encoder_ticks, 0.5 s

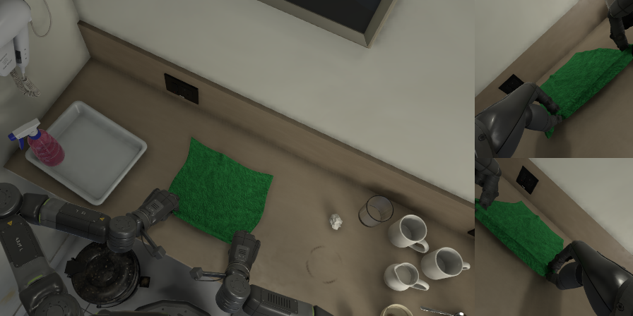R joints 77 34 -78 138 -158 96 -101, 438 -49 25, 30 6 -95, 93 20 31, 0, tips 16 37 125, 25 47 125, 8 49 127, -10 43 56, -22 42 51. L joints 87 65 -87 144 27 -71 77, 440 169 25, 30 -7 -95, -93 20 -31, 0, tips 16 -36 125, 23 -48 125, 8 -49 126, -11 -43 56, -22 -41 51. Torso joints 187. Camera 168 -90 1258, 38 12 -92, 45 -89 6
2926,2440,1157,3617,245,3136,896,0,16,37,125,25,47,125,8,49,127,-10,43,56,-22,42,51,3034,2783,1056,3687,2356,1238,2926,0,16,-36,125,23,-48,125,8,-49,126,-11,-43,56,-22,-41,51,187

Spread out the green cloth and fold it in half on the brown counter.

2972,2432,1202,3590,319,3136,870,0,18,61,115,20,38,120,5,37,119,-10,43,56,-21,42,51,3085,2778,1095,3661,2450,1238,2884,0,18,-62,115,20,-36,120,4,-36,119,-10,-43,56,-22,-41,51,187
